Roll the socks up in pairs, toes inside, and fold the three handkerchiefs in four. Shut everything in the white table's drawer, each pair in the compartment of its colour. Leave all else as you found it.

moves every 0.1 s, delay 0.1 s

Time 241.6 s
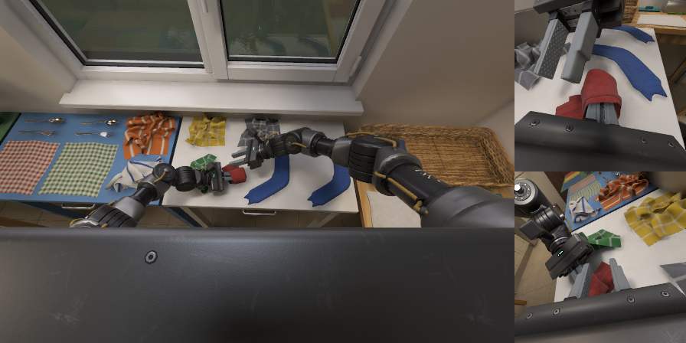C564 R473682353415553500510517598039e567608314 L480696342587543525517522404004e406631275 E500564

R516494495504492485506
R515495495504492486500
R513498494504492486506
R511500494504492486500
R508501494504491486506
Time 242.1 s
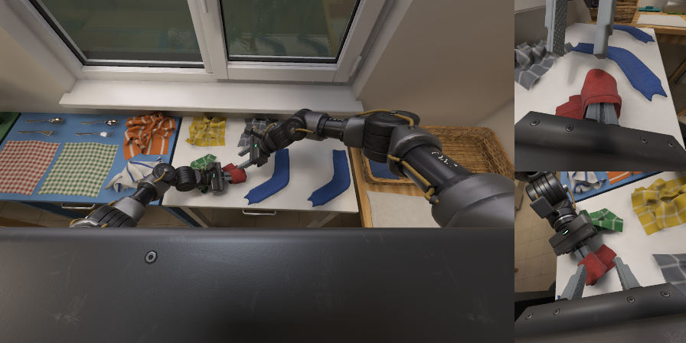C564 R481679349432574494500508600052e572597321 L480696342587543525517522404004e406631275 E500564

R506502494504490486500
R505503494504490486505
R505504493504491486500
R505505492504491487505
R505506493504490487500
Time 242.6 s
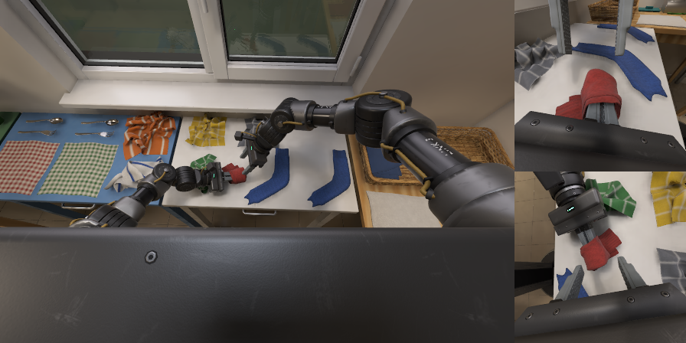C564 R484681346454588491484502599068e565588327 L480696342587543525517522404004e406631275 E500564

R504506494504491488503
R502505495503494490500
R501504497502496494500
hold
hold
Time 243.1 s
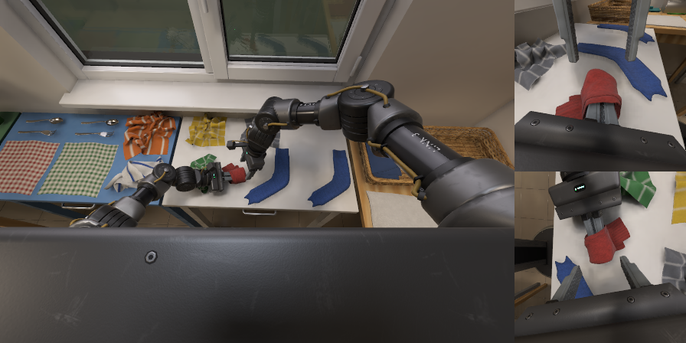C564 R486683343471595491472500596070e555585328 L480696342587543525517522404004e406631275 E500564

hold
R500500501
hold
R500500502
hold
hold
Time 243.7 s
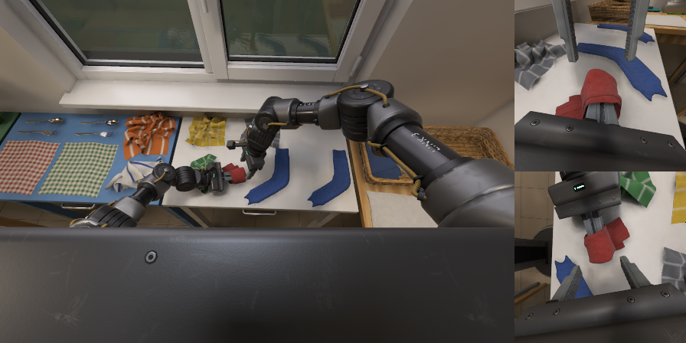C564 R486683343471595491472500596070e555584328 L480696342587543525517522404004e406631275 E500564

hold
R498506499500500498500
R496513499501500495500 L499502501501500501500
R495519499502500492500 L499501501
R495522499502501491500
R496524499502501493500 L499501501501500501500
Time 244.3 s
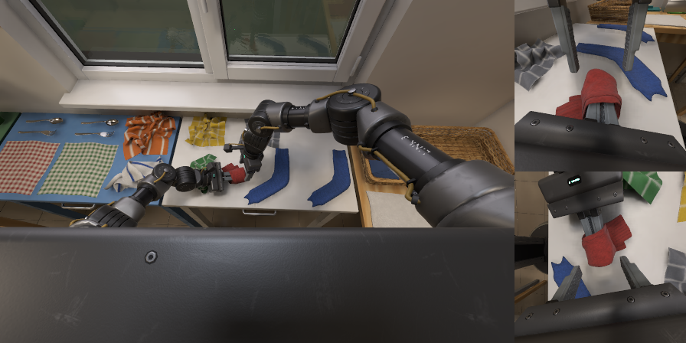C564 R485688343477597493472500596070e547586326 L480696342587543525517523404004e406631275 E500564

R498523500
R500518500501500499500 L500501501
R500513501
R500507500
hold
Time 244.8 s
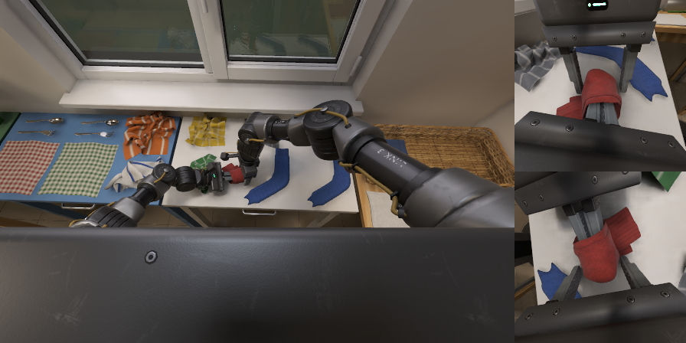C564 R484698342483598495473501596070e537592321 L480696342587543525516524404004e406631274 E500564

hold
hold
hold
L499501501
hold
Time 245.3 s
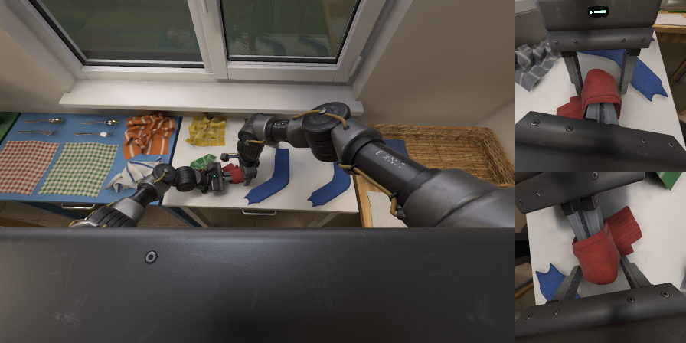C564 R484699342483598495473500596070e537592320 L480696342587543525516524404004e406631274 E500564

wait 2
R500500500500499499497
hold
R499500501500500500497
hold
R500500500500500500497
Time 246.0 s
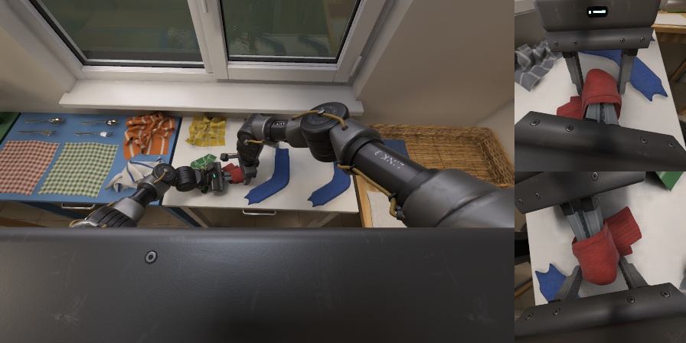C564 R484699343484599495472500596065e537592320 L480696342587543525516524404004e406631275 E500564

hold
R500500500500500500497
hold
R500500500500500500497
hold
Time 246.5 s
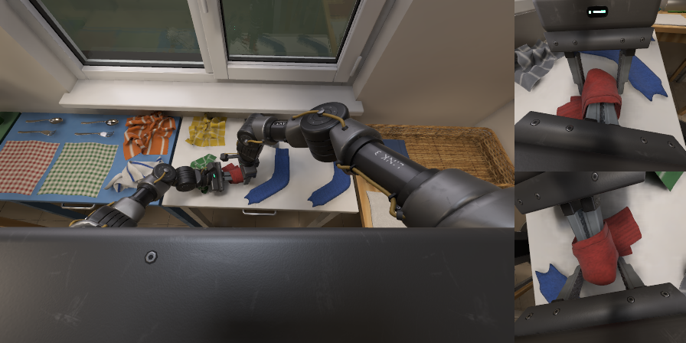C564 R484699342484599495472500596056e536592320 L480696342587543525516524404004e406631275 E500564

R500500500500500500497
hold
R500500500500500500497
hold
R500501501500500500497
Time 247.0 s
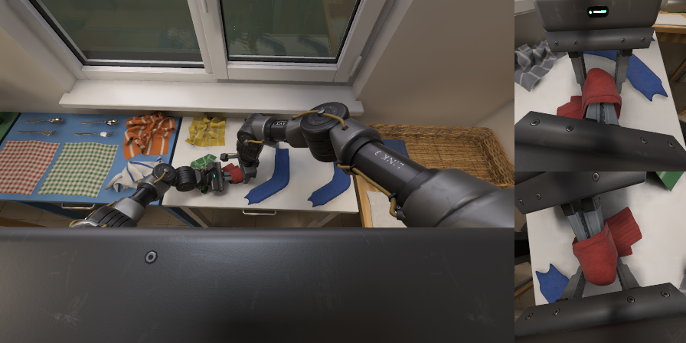C564 R484699342484599495472500596050e536592320 L480696342587543525516524404004e406631275 E500564

hold
R500500500500500500497
hold
R500500500500500500497
hold
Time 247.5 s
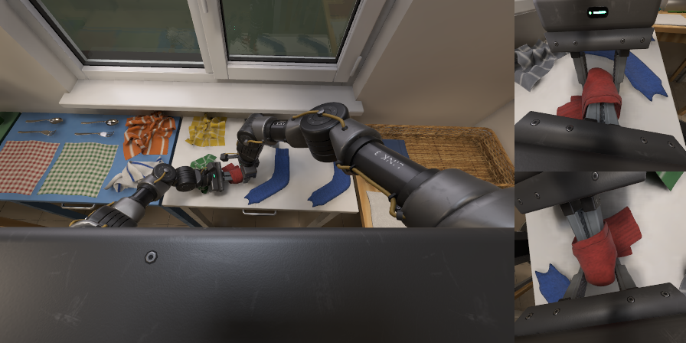C564 R484699342484599495472500596044e536592320 L480696342587543525516524404004e406631275 E500564

R500500500500500500497
L499501501500500500500
R500500501500500500497
hold
R500500500500500500497 L500501500
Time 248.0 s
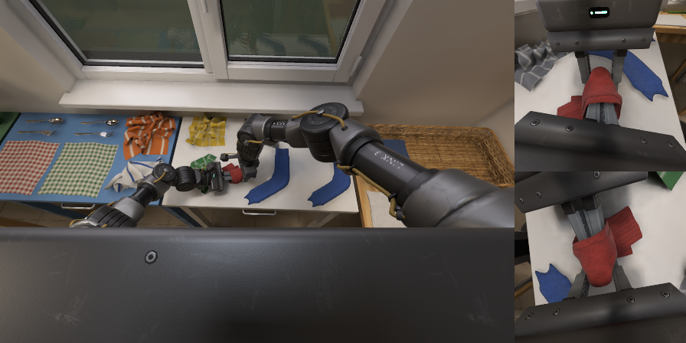C564 R484699342484599495472500596036e536592320 L480696342587543526517523404004e406631275 E500564

hold
R500500501501500500497
hold
R500500501500500500497
hold
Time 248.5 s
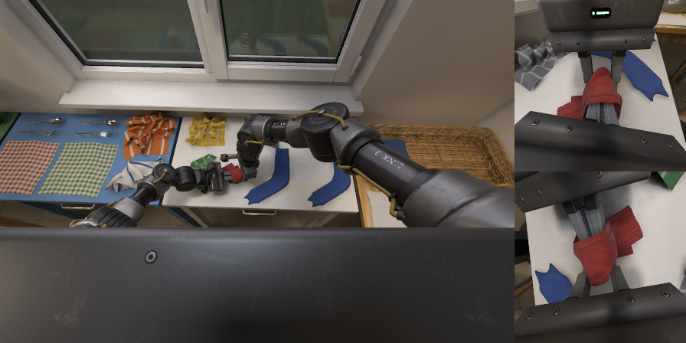C564 R484699342484599495472500596029e537592320 L480696342587543526517524404004e406631275 E500564

R499500501500500500497
hold
R499499501500500501497
hold
R499500502501500500497
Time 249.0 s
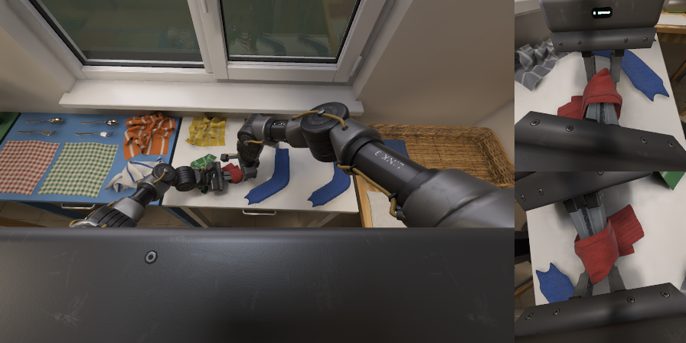C564 R484699342484599494471501596024e537592320 L480696342587543526517524404004e406631275 E500564

hold
R499499501500501500497
hold
hold
R498500502
hold
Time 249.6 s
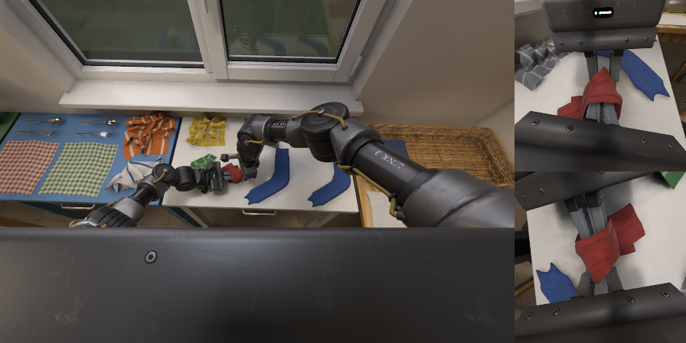C564 R484699342484599494472501596020e537592320 L480696342586543526517524404004e406631275 E500564

hold
R500500500500500500500 L500500500500500500500
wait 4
R500500501500500500497
hold
hold
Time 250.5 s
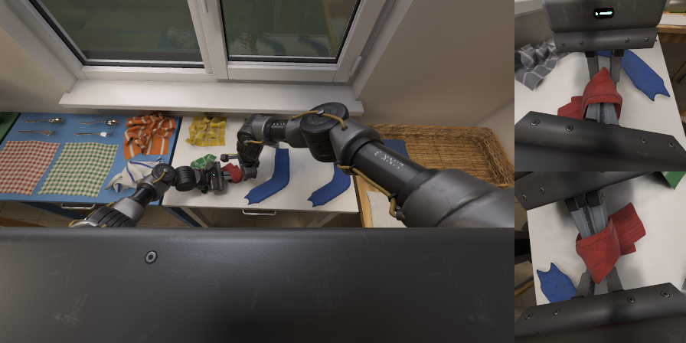C564 R484699342484599494471501596019e536592320 L480696343586543527518524405004e406631274 E500564

R499500501501500500497
hold
R500500501500501500497
hold
hold
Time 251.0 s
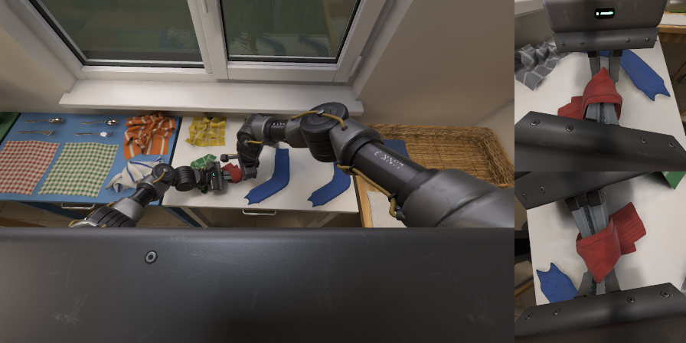C564 R484699342485599494472501596014e536592320 L480696343586543527518524405004e405631274 E500564

R499500501500500500497
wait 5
L500500500500500500500
hold
hold
hold
L501500500500500500510
L501500500500500500507
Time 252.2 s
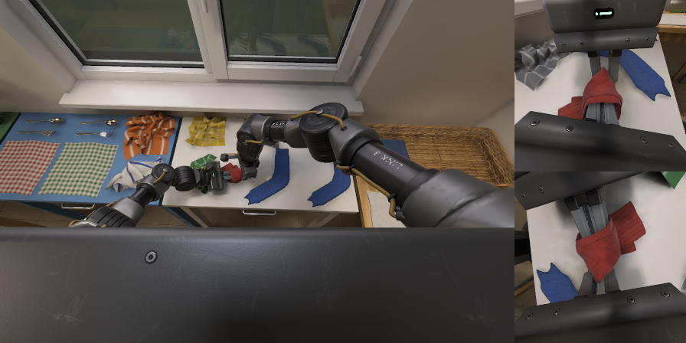C564 R484699342485599494472502596013e536592320 L480696343586543527518524405004e405631274 E500564

hold
R499500501501500500497 L501501498
hold
L500500497
L499500497499501500500
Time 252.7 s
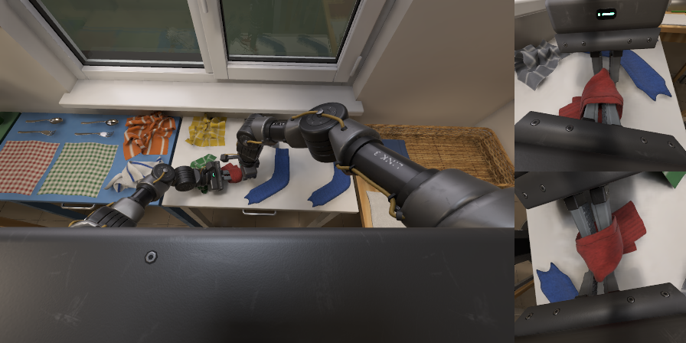C564 R484699342485599494471501596011e536592320 L479696343586543528518525405008e405631274 E500564

L498499496
R500500501500500501497 L496498496
L495497496
L494496496
L492496496
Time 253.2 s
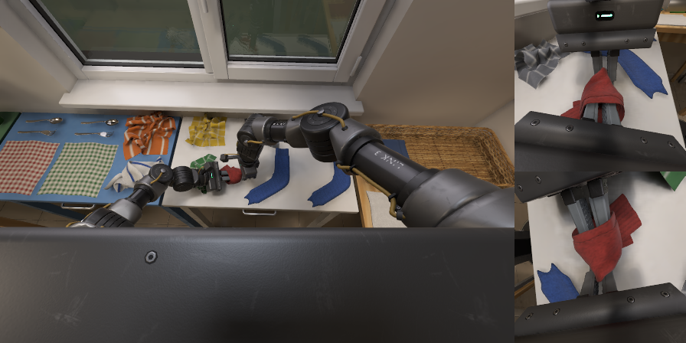C564 R484699341484598494471501596008e536592320 L478695342586543527518524405009e404631273 E500564

L492496497
R502501502501501499497 L494497499
hold
hold
hold
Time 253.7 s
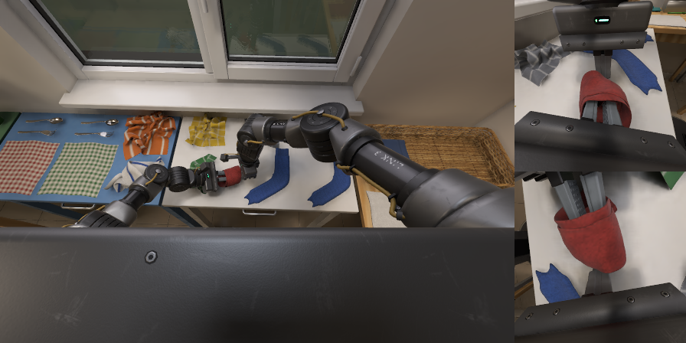C564 R484699342484599495472501596000e536592320 L475694341586543526518524404011e402631272 E500564

hold
R500499500 L500500500
R501494500 L500502500499500501500
R502488500 L500503500498500502500
R503482500 L500504500498500502500
R502479500500500501500 L501504500497500503500
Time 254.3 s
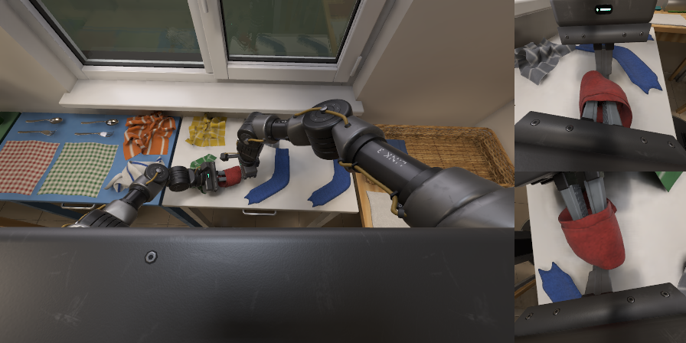C564 R484697342484599495472501596000e538591322 L475694341586544526517523404011e402631272 E500564

R499477500 L501504500e506502499
R497479500 L500502500498499502500e507503498
R492482501 Le503502498
R487487502
R486500501500500500500
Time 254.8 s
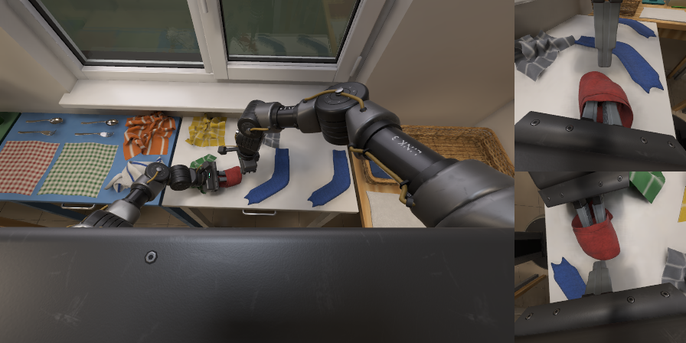C564 R484686342483598495472500596000e542584326 L475696341584548525517520403011e403632272 E500564

R489512501
R494520500
R498521500
R500518500
R500512500
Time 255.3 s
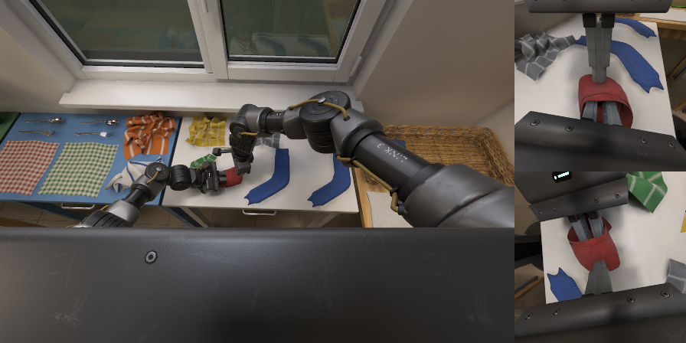C564 R478691343483598495472500596000e534588322 L475696341584549525517520403011e404632272 E500564

R501507500
hold
L501497500501501499500
hold
hold
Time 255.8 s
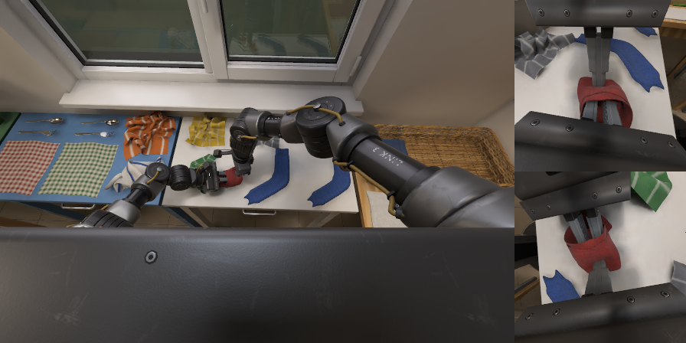C564 R478693343483598495472500596000e533589321 L475697341583550525517519403010e404631273 E500564

hold
hold
hold
R501507499
R501508499
R500500500500500500500 L500500500500500500500
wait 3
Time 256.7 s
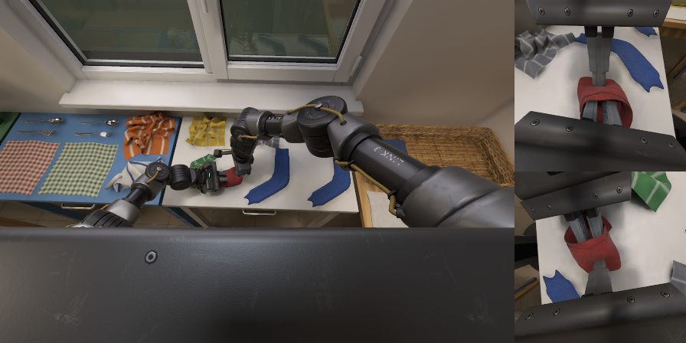C564 R478693343482598495472500596000e534589321 L475697341583550524517518403011e404631273 E500564

hold
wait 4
R501501499500500499500
hold
R500501500
hold
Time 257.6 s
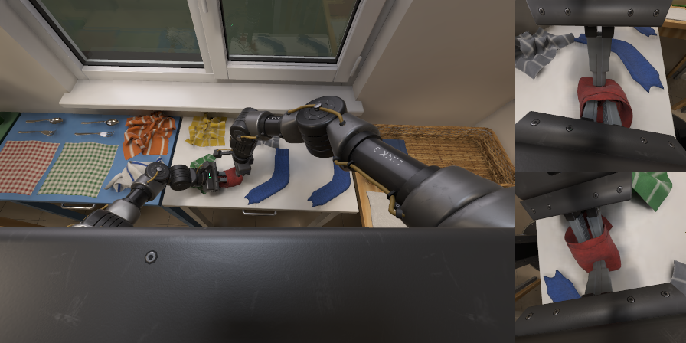C564 R478693343483598495472500596000e533589321 L475697341583550524517519403010e404631272 E500564

hold
L500500500500500500506
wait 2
L500499500
hold
R501500500
hold
R500501499
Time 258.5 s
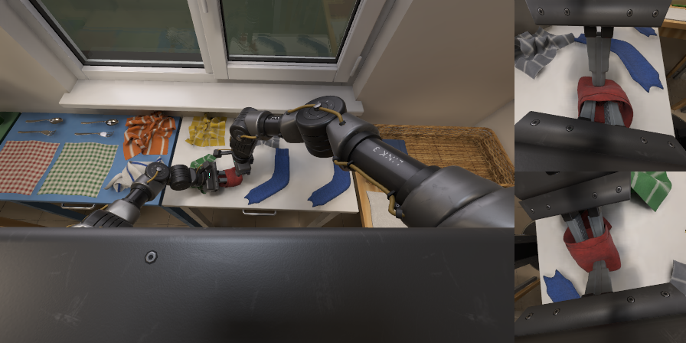C564 R478693343483598495472500596000e534589321 L475696341583550524517518403015e404631272 E500564

hold
L499500500
R500501499500500500500 L498499500
L496498499
L494498499
L493497498
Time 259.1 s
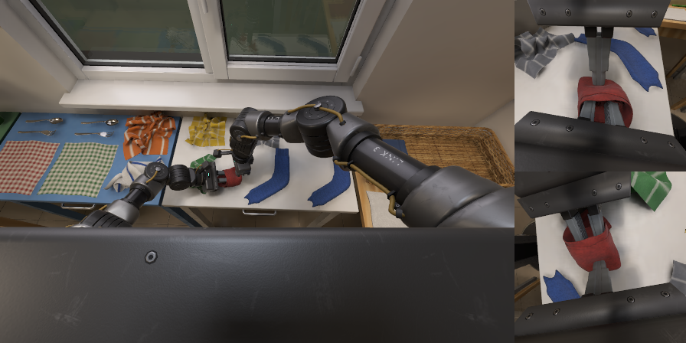C564 R478693343483598495472500596000e533589321 L474696341583550524517518403016e403631272 E500564

L492497497
L493498497
L494498498
R500501500 L496498499
hold
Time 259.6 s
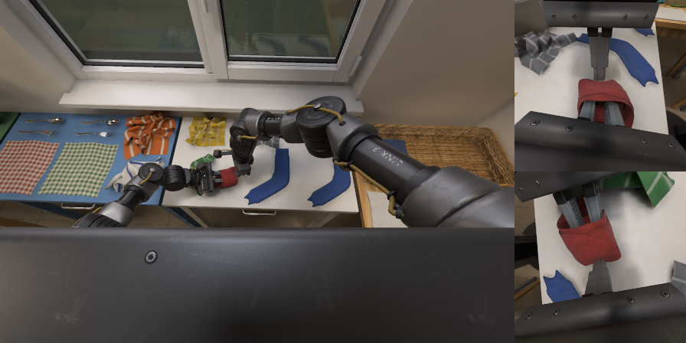C564 R478693343483598495472500596000e534589321 L471695340583550524517519403016e400631270 E500564

hold
hold
R500501500
R500499500
R500496499
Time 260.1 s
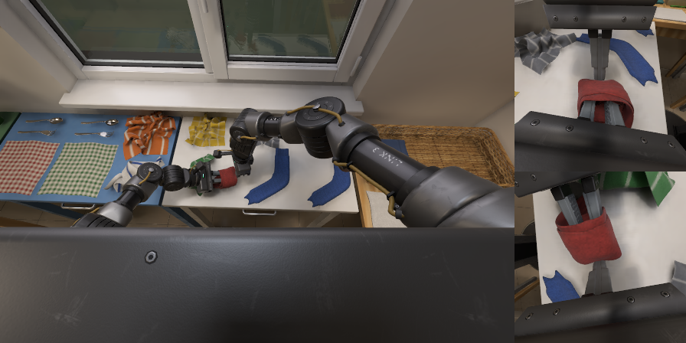C564 R478694343483598495472500596000e533589321 L470695340583550524517519403016e400631270 E500564

R500491499
R500488499 L500500500501500500500
R501487499 L501501500
R500489499 L504503500501501499500
R500493499 L506504501
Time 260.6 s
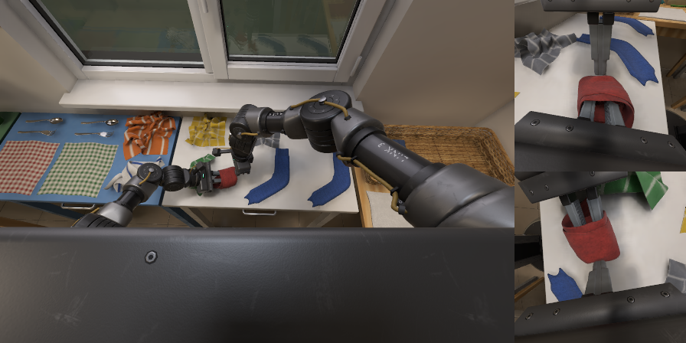C564 R478689342483598495472500596000e536586323 L470695340583549525517519403016e400631270 E500564

L508504502
R500504500 L509503502
R500510500
R500512499
R500510499
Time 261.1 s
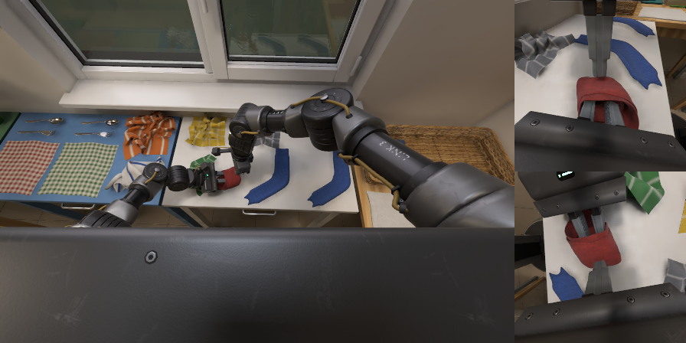C564 R478689342483598495472500596000e535586323 L473696340584548524516520403016e403631272 E500564

R500506500
hold
R500501500
hold
R500500500
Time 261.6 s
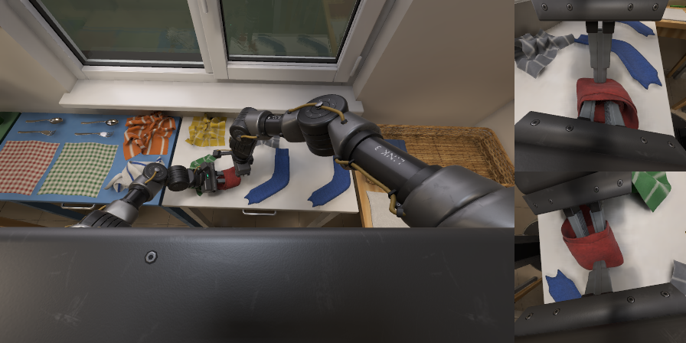C564 R478692342483598495472500596000e534588321 L473696340584548524517520403016e403631272 E500564

hold
hold
hold
R501500499
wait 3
R500501500
R500503500
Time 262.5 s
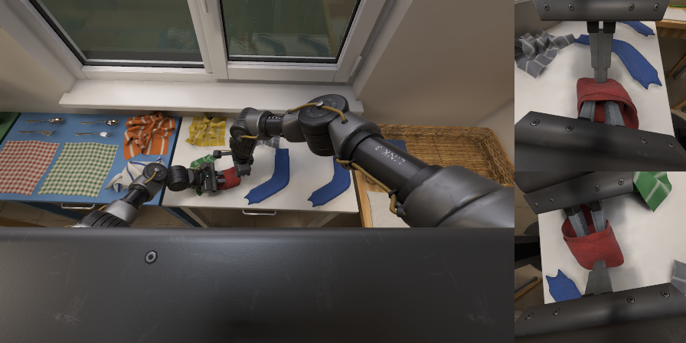C564 R478692342483598495472500596000e535588322 L473696340584548524517520403016e403631272 E500564

R500504500
R500504500
R500504500
R500505500
R500505500
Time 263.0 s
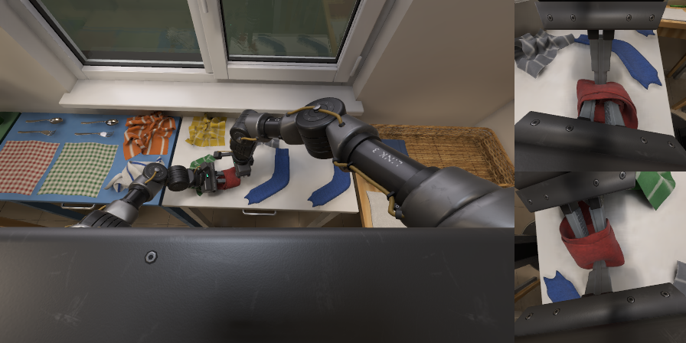C564 R478695342483598495472500596000e533590321 L473696340584548524517520403016e403631272 E500564

R499505500
R499504500
R500504499
R500504500
R500505500
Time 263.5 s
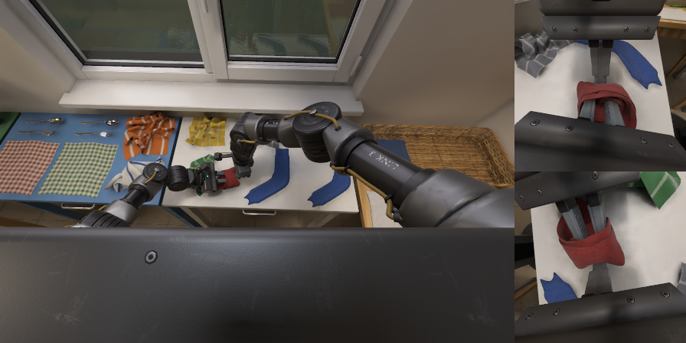C564 R478697342483598495472500596000e532591319 L473696340584548524517520403016e403631272 E500564

R500505500
R500504500
R500503500
hold
hold
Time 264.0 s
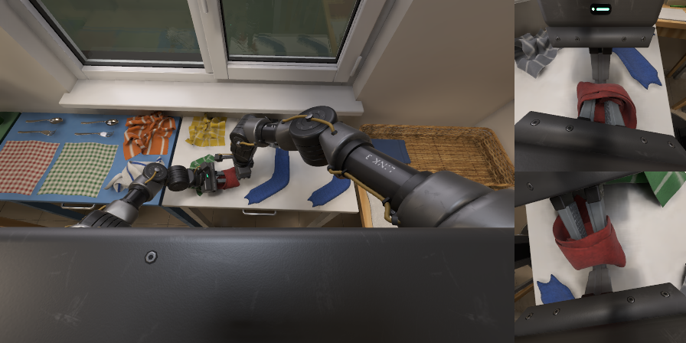C564 R478699342483598495472500596000e531593318 L473696340584548524517520403016e403631272 E500564

hold
R506495500500503501508 L500500500500500501500
R513490501499506502512
R520487502498509503500 L501500500499499503500
R523487503498512504514 L501499500498499504500
R524488503498515504500 L501499500497499505500e504503496
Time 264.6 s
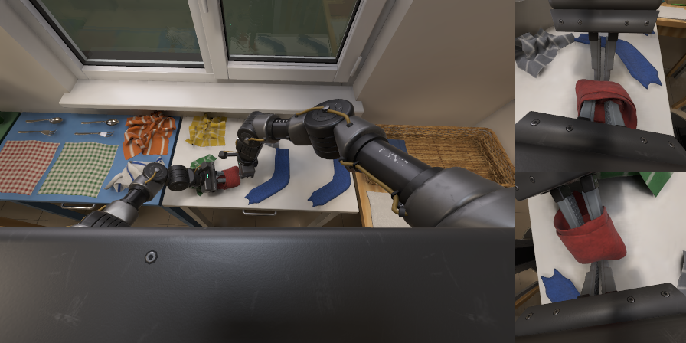C564 R483696342481598495480501598012e541591322 L474696340583550524517519403016e403631271 E500564

R522489504498516504500 L501499500497499505500
R520491505497516503500 L502499500497499505500e506503497
R520492505497516503505 L501499501498499505500
R520493505498516503500 L502499501498499505500e507503498
R520493505498516503500 L501499500497499505500
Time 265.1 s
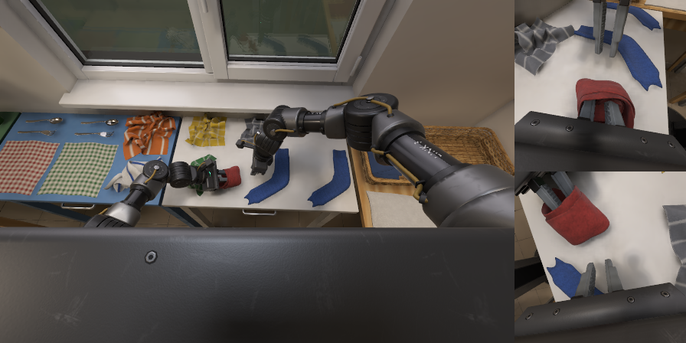C564 R495690345473596498508504600019e562590325 L474696341578559523517516403016e405633270 E500564

R519493504497516503500 L502499500497499505500e508502499
R518494504498515503504 L502499500497499505500
R518494504498515503500 L502499499497499504500
R518494504498516503500 L500499500498500504500e505502500
R517494504498516503500 L501499500498500504500
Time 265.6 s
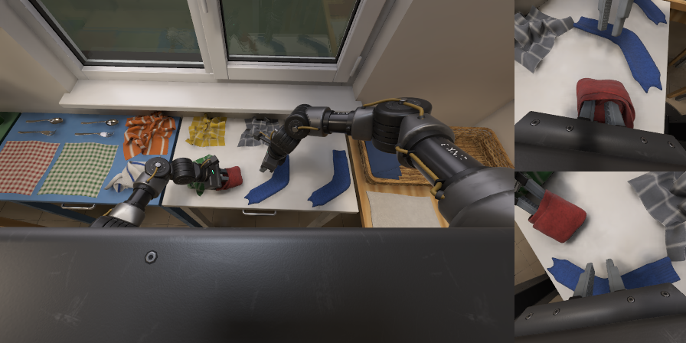C564 R504687347469595503534508594023e577591324 L475696341572566521517513402016e408634269 E500564

R517494504498516503504 L502499500498499504500e511504499
R517494504498516502500 L502499501498499505500e514504498
R517494504498516502500 L501500500498500505500e514503498
R515495504498516503500 L501499500498500504500e513503499
R514495504498515502503 L500500500498499504500
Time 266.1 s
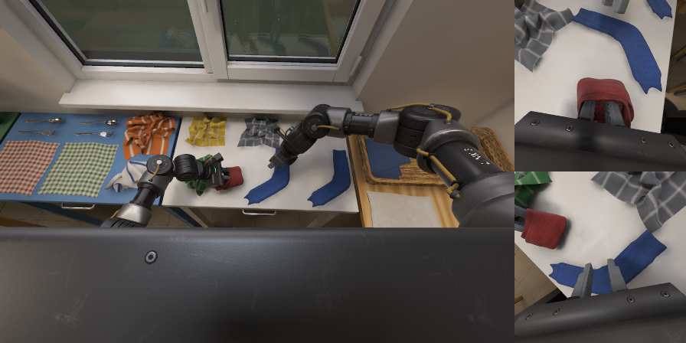C564 R514683349466593510562514577027e589592320 L475695341566573519517511402016e413635269 E500564

R511496503498512502500 L501500500499499504500e510502499
R508497502499509501500 L500499500499500503500
R504499500
hold
R500500500500500500500
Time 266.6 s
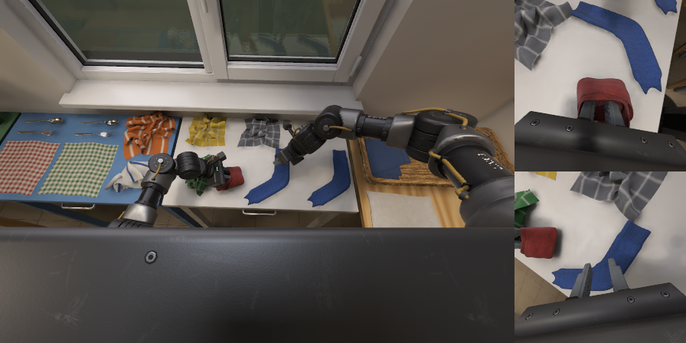C564 R519681351466593514575518563030e595593318 L475695341562577518517509402016e417636269 E500564

hold
R500500500 L499499500500500500503e504501498
L495492498500500500503e509503495
L489485496500500500503e516505493
L484480496e525505494
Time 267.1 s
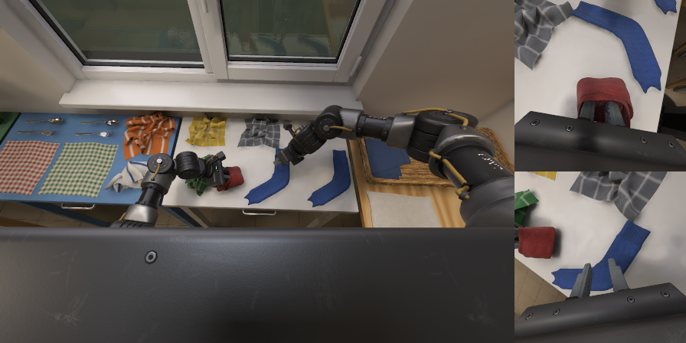C564 R519681351465593514575518563030e596593317 L474694341562577518517509402017e419637268 E500564

L486485496500500500497e522503497
Le511501499
L499499499500500500500
hold
L500500500
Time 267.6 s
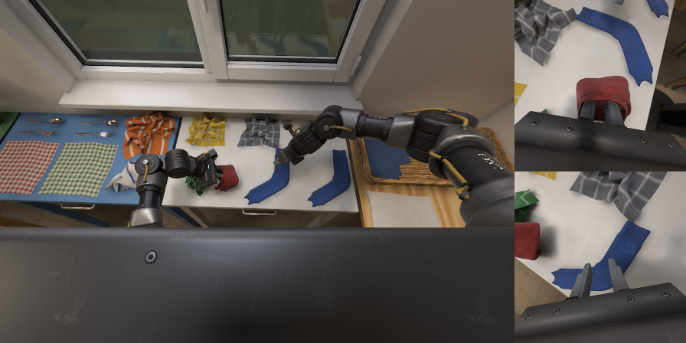C564 R519681351465593514575518563030e596593318 L469688339562577519518510402016e426638266 E500564

hold
hold
L500500500500500500497
hold
L500499500500500500497
